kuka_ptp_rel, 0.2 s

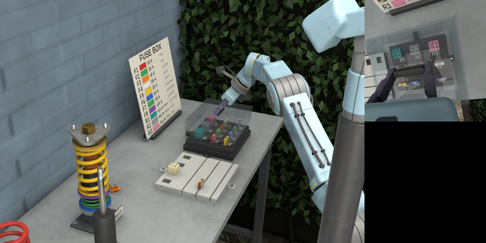R joints 8 58 -16 47 27 75 86, 809 -84 138, 43 38 -82, 67 -75 0, 59. Torso joints 395. Base. Camera -517 670 819, 82 -37 -44, -40 -91 1

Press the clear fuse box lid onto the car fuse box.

PTP_REL {A1 0.00, A2 0.17, A3 0.36, A4 1.35, A5 0.80, A6 -1.52, A7 -0.53}
GRIP(49.8)
